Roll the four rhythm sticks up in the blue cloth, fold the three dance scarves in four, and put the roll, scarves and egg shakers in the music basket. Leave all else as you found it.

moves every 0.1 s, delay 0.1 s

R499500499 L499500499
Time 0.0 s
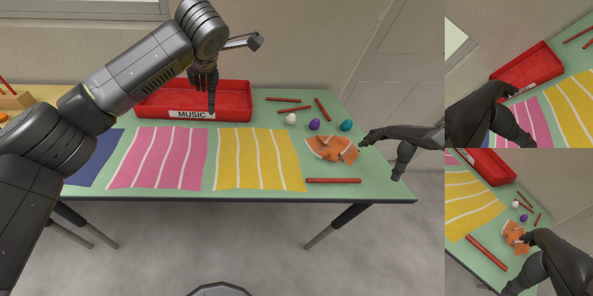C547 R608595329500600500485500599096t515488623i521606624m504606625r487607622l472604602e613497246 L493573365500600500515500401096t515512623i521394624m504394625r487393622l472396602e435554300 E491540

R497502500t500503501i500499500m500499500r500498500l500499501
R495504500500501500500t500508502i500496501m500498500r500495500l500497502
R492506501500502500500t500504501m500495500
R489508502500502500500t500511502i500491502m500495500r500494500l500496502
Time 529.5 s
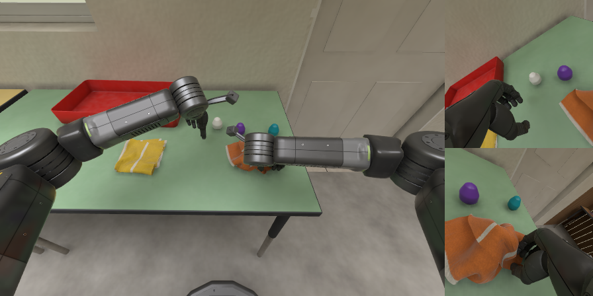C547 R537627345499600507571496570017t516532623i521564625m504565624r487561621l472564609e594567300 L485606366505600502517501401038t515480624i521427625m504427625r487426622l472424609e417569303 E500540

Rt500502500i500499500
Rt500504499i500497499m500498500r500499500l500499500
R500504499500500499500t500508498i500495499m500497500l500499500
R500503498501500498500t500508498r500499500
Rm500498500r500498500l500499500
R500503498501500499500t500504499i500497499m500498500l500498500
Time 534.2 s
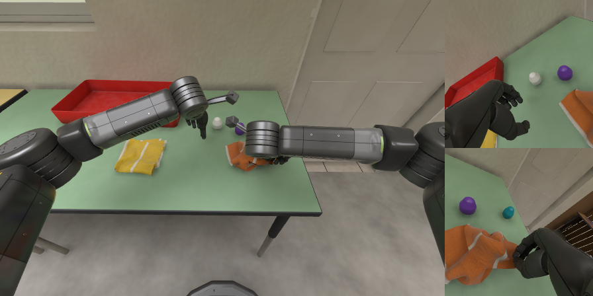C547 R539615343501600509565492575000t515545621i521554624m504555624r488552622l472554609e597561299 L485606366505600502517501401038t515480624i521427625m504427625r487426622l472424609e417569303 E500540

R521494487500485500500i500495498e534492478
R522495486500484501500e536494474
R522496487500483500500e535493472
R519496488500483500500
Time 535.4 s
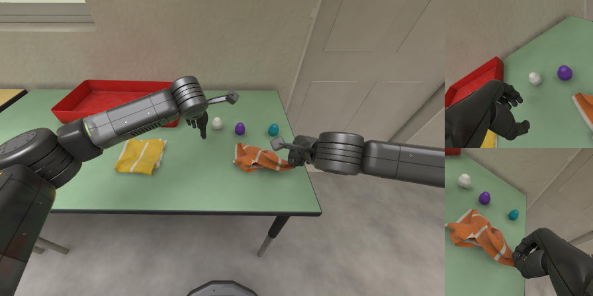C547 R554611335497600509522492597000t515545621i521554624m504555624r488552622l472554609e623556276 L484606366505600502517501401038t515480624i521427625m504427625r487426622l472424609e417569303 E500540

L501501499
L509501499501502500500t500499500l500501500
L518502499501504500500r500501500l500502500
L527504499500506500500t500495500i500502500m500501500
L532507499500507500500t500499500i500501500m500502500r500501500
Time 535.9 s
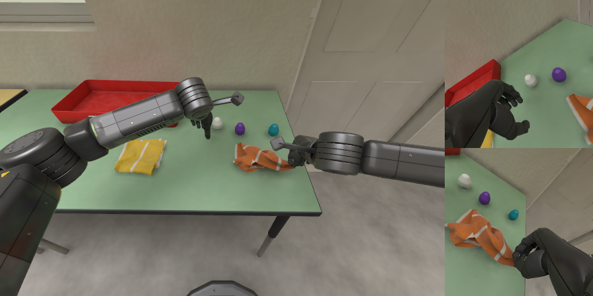C547 R554611335497600509522492597000t515545621i521554624m504555624r488552622l472554609e623556276 L491606366505600502512502401036t515478624i521427625m504427625r487427622l472425609e421570304 E500540

L535510498500508500500t500496500i500502500m500501500
L535512498501509500500t500501500m500502500r500501500l500501500
L535517498501506500500m500501500e525505504
L534522498500504500500t499500500i500499500m500499500r500501500l500501500
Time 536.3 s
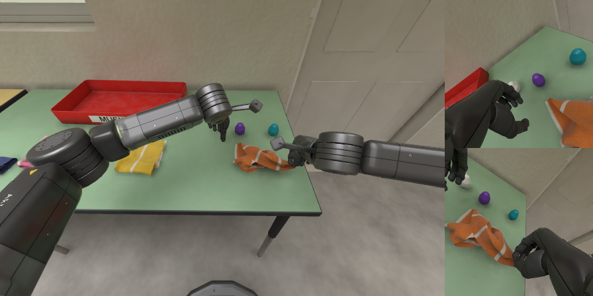C547 R554611335497600509522492597000t515545621i521554624m504555624r488552622l472554609e623556276 L503610366505600502502502400033t515476624i521429625m504429625r487428622l472426609e428571306 E500540

L528524498i500501500m500501500r500501500l500501500
L520525498
L511521499i500501500
L505517499t500501500
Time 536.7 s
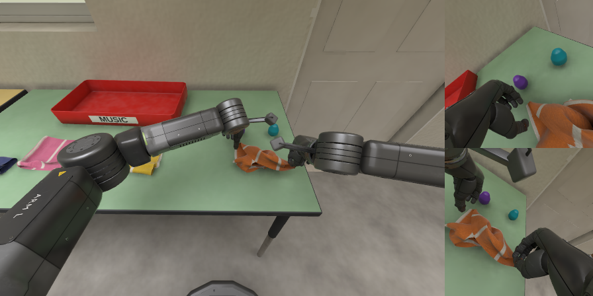C547 R554611335497600509522492597000t515545621i521554624m504555624r488552622l472554609e623556276 L514620366505600501499501400032t515476624i521430625m504430625r487429621l472427609e438575307 E500540

L501513499
L500510499
L500508499
L500506499
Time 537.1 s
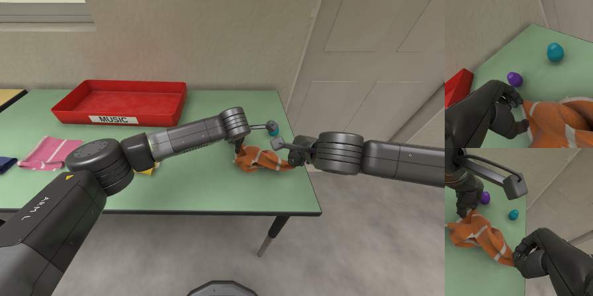C547 R554611335497600509522492597000t515545621i521554624m504555624r488552622l472554609e623556276 L515625366505600502500502400032t515477624i521430625m504430625r487429621l472427609e440578306 E500540

L499504499
hold
L499501500
hold
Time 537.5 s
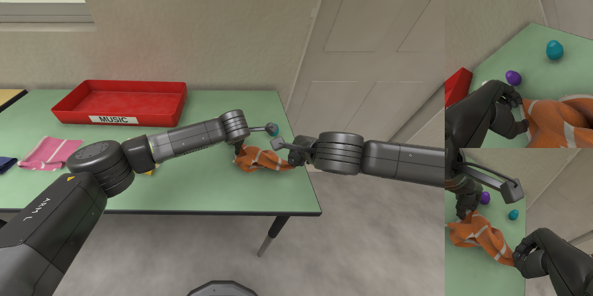C547 R554611335497600509522492597000t515545621i521554624m504555624r488552622l472554609e623556276 L515626366505600502500502400032t515477624i521430625m504430625r487429621l472427609e440579306 E500540

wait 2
L500501499
L500502499
L500504499
L499504499
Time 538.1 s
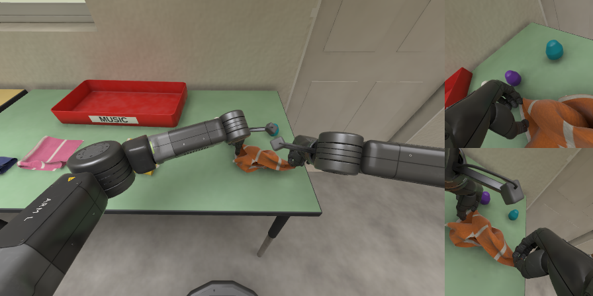C547 R554611335497600509522492597000t515545621i521554624m504555624r488552622l472554609e623556276 L515627366505600502500502400032t514477624i521430625m504430625r487429621l472427609e440579306 E500540

L499506499
Lt501500500
Lt501499500
L499505499
hold
Lt502499500
hold
Lt502499501
hold
Lt501498500i500502500m500502500r500502500l500502500
L499505499501500500500t501497499m500501500r500507500l500507500
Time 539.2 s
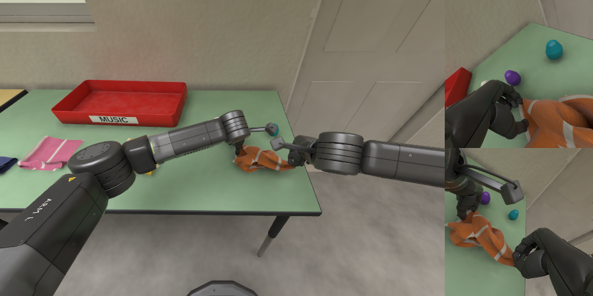C547 R554611335497600509522492597000t515545621i521554624m504555624r488552622l472554609e623557277 L515627366505600501499501400032t514477625i521430625m504430625r487429621l472427609e440579306 E500540

Lt501494499i500503500m500502500
L499505499502500500500
hold
Lt501497500i500502500m500501500r500501500l500501500
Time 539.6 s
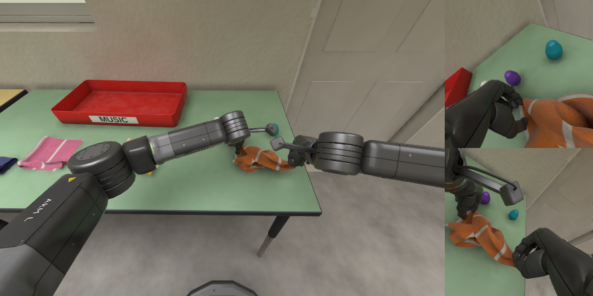C547 R554611335497600509522492597000t515545621i521554624m504555624r488552622l472554609e623557277 L515627366505600503499503400025t515472624i521433625m504432625r487436621l472434609e440580306 E500540

L498505499501499500500m500501500r500501500l500502500
Lt500498500m500502500r500502500
L499505499501500500500t500498500i500502500
L499505500501500500500t500498500m500502500r500502500l500501500
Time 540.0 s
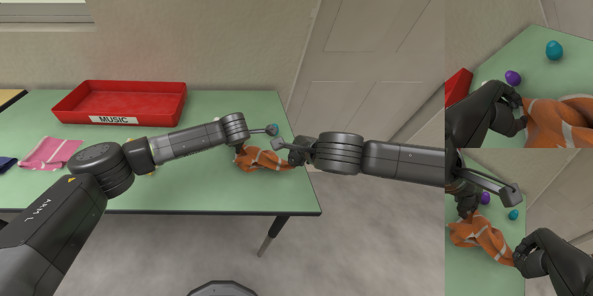C547 R554611335497600509522492597000t515545621i521554624m504555624r488552622l472554609e623556277 L515627366505600504500504400021t515470623i521435625m504433625r487437621l472435609e440580306 E500540

Lt500498500l500502500
Lt500498500i500502500m500502500r500502500
hold
Lt500498500r500502500l500501500
Lt501495499i500504499m500503499l500502500
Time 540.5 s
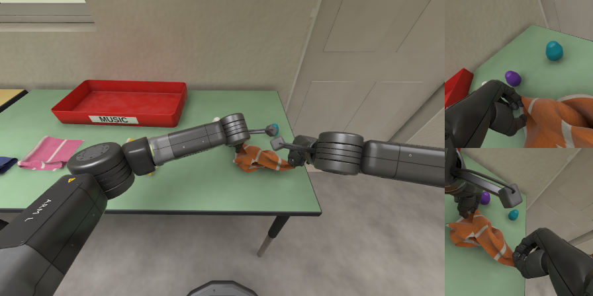C547 R554611335497600509522492597000t515545621i521554624m504555624r488552622l472554609e623556277 L515627366506600505500505400015t515467623i521437625m504436625r487440621l472437609e440580306 E500540

Lt501492498i500505498m500503499
L498504499501500500500t501492498i500505498m500503499r500501500
L498504499502500500500m500502500r500501500
L499504498l501501500
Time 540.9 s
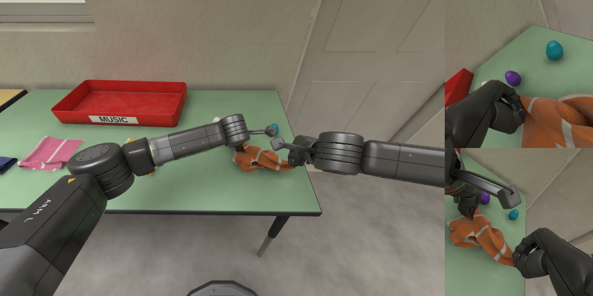C547 R554611335497600509522492597000t515545621i521554624m504555624r488552622l472554609e623556276 L515627366506600506500506400004t516460621i521441624m504439624r487441621l472439609e439580305 E500540

Li499503500m500501500r500501500
L499504498501499500500m500501500r500501500
Lt500498499l500501500
L498505498501500501500t500497499i500503499m500502500r500502500l500501500
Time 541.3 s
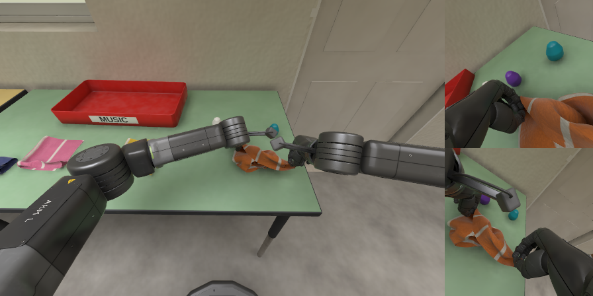C547 R554611335497600509522492597000t515545621i521554624m504555624r488552622l472554609e623556277 L515628366506599508500508400001t516458621i520443624m504440624r487442621l473440609e439581305 E500540

hold
Lt500498500l500501500
L499504499
Li500502500l500501500
Lm500501501r500501500l500501500
Lt500498500
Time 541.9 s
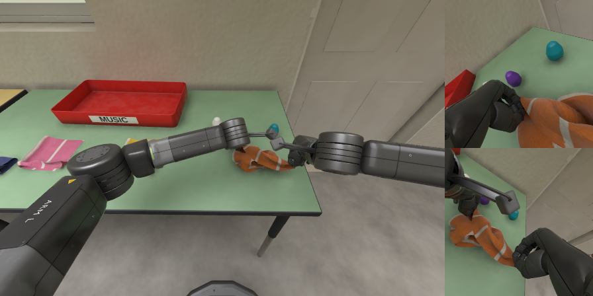C547 R554611335497600509522492597000t515545621i521554624m504555624r488552622l472554609e623556277 L515628366505599509500509400000t516456621i521445624m504442624r487445621l473442609e439581305 E500540

Lt500497499i500502499m500501500l500501500
Lt500496499i500503499m500502500r500501500l500501500
L499504498r500501500l500502500
Ll500501500
L499503498t500497499i500503499r500501500l500501500
Lm500501500r500501500
Li500504499l500501500
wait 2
Lt501496499r500501500
Lm500501500
hold
Li499505499l500501500
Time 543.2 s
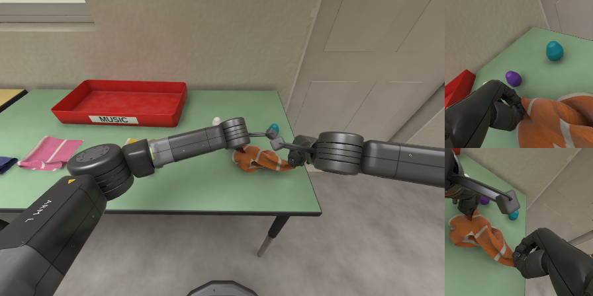C547 R554611335497600509522492597000t515545621i521554624m504555624r488552622l472554609e623556277 L515627366505599509500509400000t515455621i521445624m505445624r487447621l472445609e439581305 E500540

L499503499
L499502499r500501500
Lt501495498m500501500
L498502499i500505498
Ll500501500
Lm500501500
L499501499
hold
L499500499
L499499499
L499496499
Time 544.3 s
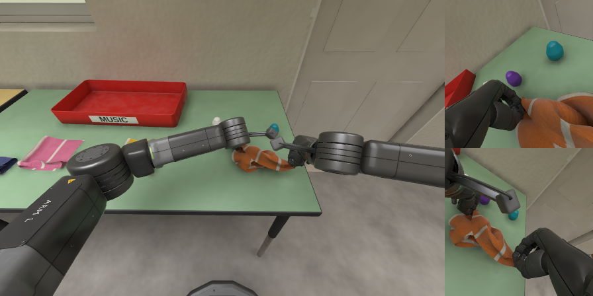C547 R554611335497600509522492597000t515545621i521554624m504555624r488552622l472554609e623556276 L515627366505600508500508400000t515454621i521446624m504446624r487448621l472447609e439581305 E500540

L500494499
L499491499
R499499500 L499488498
R498498502 L497484498
